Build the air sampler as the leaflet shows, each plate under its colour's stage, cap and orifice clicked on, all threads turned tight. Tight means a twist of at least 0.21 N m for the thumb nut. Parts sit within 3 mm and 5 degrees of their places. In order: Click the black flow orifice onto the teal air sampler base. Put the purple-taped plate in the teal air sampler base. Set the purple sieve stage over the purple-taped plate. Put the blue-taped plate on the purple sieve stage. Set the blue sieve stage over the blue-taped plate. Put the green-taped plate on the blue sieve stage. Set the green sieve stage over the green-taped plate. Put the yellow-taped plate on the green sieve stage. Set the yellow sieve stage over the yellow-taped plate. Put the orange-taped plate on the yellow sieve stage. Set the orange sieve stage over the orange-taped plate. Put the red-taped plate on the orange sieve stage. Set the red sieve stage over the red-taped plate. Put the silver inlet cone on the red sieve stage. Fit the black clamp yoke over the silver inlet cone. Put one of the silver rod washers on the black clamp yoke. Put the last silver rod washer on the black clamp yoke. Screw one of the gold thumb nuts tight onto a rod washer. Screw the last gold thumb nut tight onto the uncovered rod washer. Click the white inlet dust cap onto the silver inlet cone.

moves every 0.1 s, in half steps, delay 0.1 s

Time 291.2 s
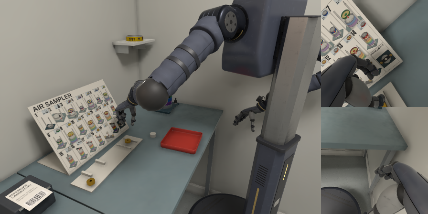C524 R618647519475593472441508580096t515488623i521606624m504606625r487607622l472604602e699553480 L458622480500600501589500454042t515481624i524424625m506425625r490460566l478461560e495553391

L506524449498468501500e525508480
L504518461498474501500
L503512472500482500500
L500506484500490500500
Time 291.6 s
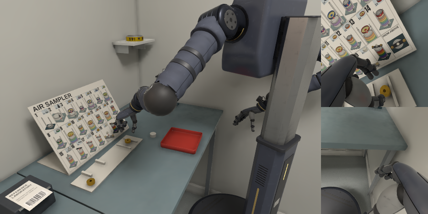C524 R618647519475593472441508580096t515488623i521606624m504606625r487607622l472604602e699553480 L458625471500600501596500473042t515481624i524424625m506425625r490460566l478461560e499554388

L501504494
hold
hold
L500518503
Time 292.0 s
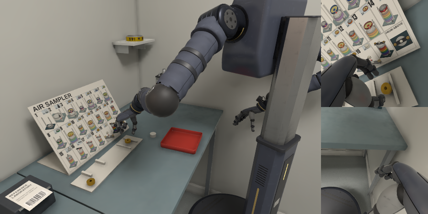C524 R618647519475593472441508580096t515488623i521606624m504606625r487607622l472604602e699553480 L458626470500600501597500474042t515481624i524424625m506425625r490460566l478461560e500554388

L500538503497502500500
L500544500
L500540500
L500534500
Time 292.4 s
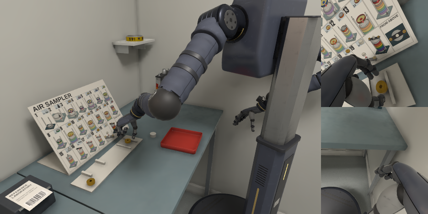C524 R618647519475593472441508580096t515488623i521606624m504606625r487607622l472604602e699553480 L458634471500600499596500473042t515481624i524424625m506425625r490460566l478461560e502559390

L500528500
L500516500
hold
hold
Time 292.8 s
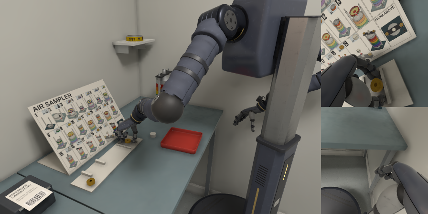C524 R618647519475593472441508580096t515488623i521606624m504606625r487607622l472604602e699553480 L458638471500600499596500473042t515481624i524424625m506425625r490460566l478461560e504561391

Lt500496500i500504500m500504500
Lt500495500i500505500
Li500505500m500505500
Lt500496500i500505500m500504500
Lt500497500i500505500m500504500
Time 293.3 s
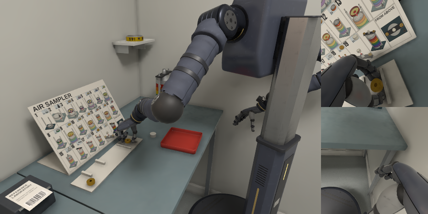C524 R618647519475593472441508580096t515488623i521606624m504606625r487607622l472604602e699553480 L458638471500600499596500473031t515476624i524430625m506430625r490460566l478461560e504561391

Lt500496500i500505500m500504500
Lt500496500i500505500m500504500
Lt500496500i500505500m500505500
Lt500499500i500501500m500501500
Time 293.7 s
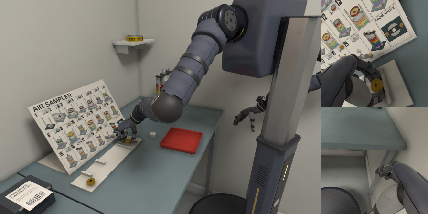C524 R618647519475593472441508580096t515488623i521606624m504606625r487607622l472604602e699553480 L458638471500600499596500473024t515474625i524436626m506434626r490460566l478461560e504561391

Lt500493498i499502499m500502499r500500498l501500498
Lt501488497i499504498m500504498r500500497
Lt501487497i499506498m500505498r500500497l501500497
Lt501487497i499507498m500507498r500500497
Lr500500497l501500497
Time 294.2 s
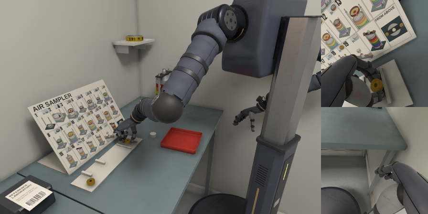C524 R618647519475593472441508580096t515488623i521606624m504606625r487607622l472604602e699553480 L458638471500600499596500473023t515472624i524435625m506434625r490460563l479461557e504561391

Lr500500497
Lr500500497l500500498
Lr500500497l500500498
L500496500
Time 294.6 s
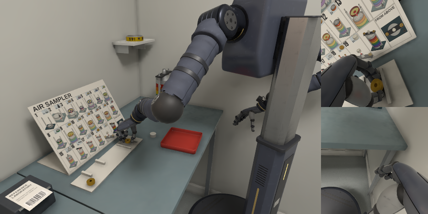C524 R618647519475593472441508580096t515488623i521606624m504606625r487607622l472604602e699553480 L458638471500600499596500473022t515472624i524436625m506435625r490460560l479461555e504561391

L501476502r500499498l500499498
L502452506
L510432525e477480500
L519422546500502500500r499499499l500499499
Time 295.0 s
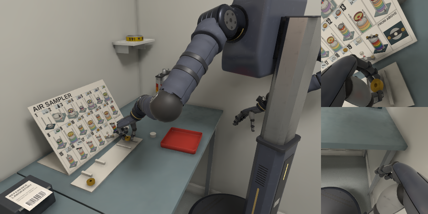C524 R618647519475593472441508580096t515488623i521606624m504606625r487607622l472604602e699553480 L459631472500600499596500473022t515472624i524436625m506434625r491459558l479460552e501558390

L523428564500510500500
L528440573499518498500
L532442582499520498500r500499499l500499499
L533442586500518500500
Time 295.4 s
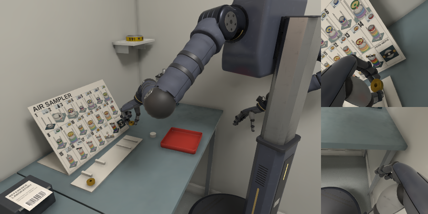C524 R618647519475593472441508580096t515488623i521606624m504606625r487607622l472604602e699553480 L464616486500600499594500465022t515472624i524436625m506434625r490459557l478459552e497561399

L533440586500516500500
L534440588502514499500
L534440588502514499500e481522585
L534440588500516500500
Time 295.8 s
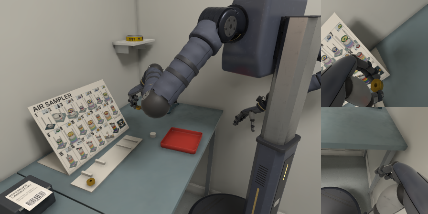C524 R618647519475593472441508580096t515488623i521606624m504606625r487607622l472604602e699553480 L472604505500600499589500454022t515472624i524436625m506435625r490458556l478458551e494567415

L533438586500516500500
L533440586502516499500
L534440588502516499500
L534440588500516500500
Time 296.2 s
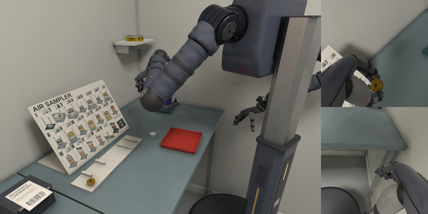C524 R618647519475593472441508580096t515488623i521606624m504606625r487607622l472604602e699553480 L480590524500600500583500444022t515472624i524436625m506435625r490458556l478458551e491570437

L534440588500516500500
L533440586500516500500
L532442585500516500500
L532446585502518499500
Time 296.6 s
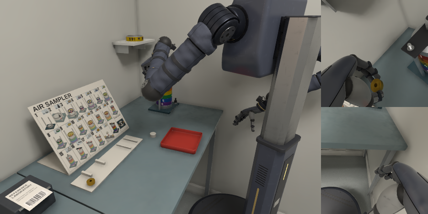C524 R618647519475593472441508580096t515488623i521606624m504606625r487607622l472604602e699553480 L487577543500600499575499434022t515472624i524436625m506435625r490458556l478458551e491566459

L534454588503516500500
L538462595501514502500
L539474600500514500500e516458587
L541482603502518499500e503444574
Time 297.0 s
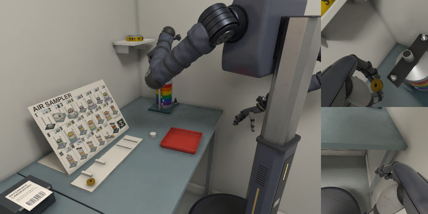C524 R618647519475593472441508580096t515488623i521606624m504606625r487607622l472604602e699553480 L495568562500600499567499426022t515472624i524436625m506435625r490458556l478458551e495558479

L540488601503518500500e498434568
L537492601503518500500e514440568
L538500598502520499500e533456566
L535508592502520499500
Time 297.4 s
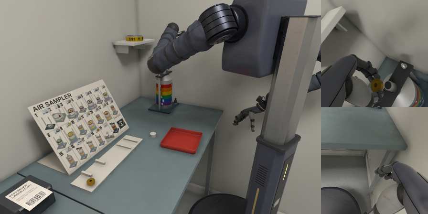C524 R618647519475593472441508580096t515488623i521606624m504606625r487607622l472604602e699553480 L504566585500600499556499417022t515472624i524436625m506435625r490458556l478458551e499546494

L528518570503512500500
L517522543
L505516516
hold
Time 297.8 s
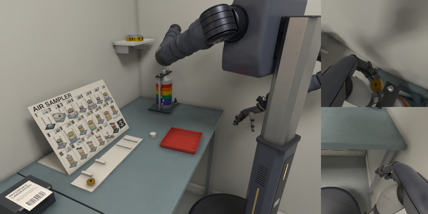C524 R618647519475593472441508580096t515488623i521606624m504606625r487607622l472604602e699553480 L510569598500600499550500413022t515472624i524436625m506435625r490458556l478458551e505543500

hold
L500500500500502500500
hold
L500500500500500500500
